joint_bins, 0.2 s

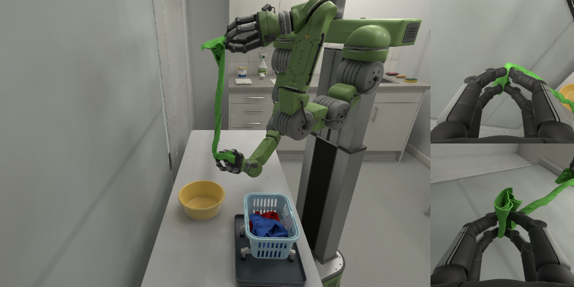R joints -30 -8 8 75 -156 -58 -162, 534 33 317, 77 32 56, -42 -41 81, 0, tips 19 -5 148, 18 10 145, -18 5 148, -18 -9 148. L joints 6 49 30 116 159 154 163, 537 83 758, 79 -56 -24, -51 -39 -77, 0, tips 16 14 149, 18 1 144, -18 -5 146, -18 8 148. Torso joints 789. Base. Camera 904 804 821, -36 -82 -45, -91 41 -2

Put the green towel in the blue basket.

128 128 128 128 128 129 128 0 128 128 128 128 128 128 128 128 128 128 128 128 128 128 130 127 125 130 126 0 128 128 128 128 128 128 128 128 128 128 128 128 128 128 128 128
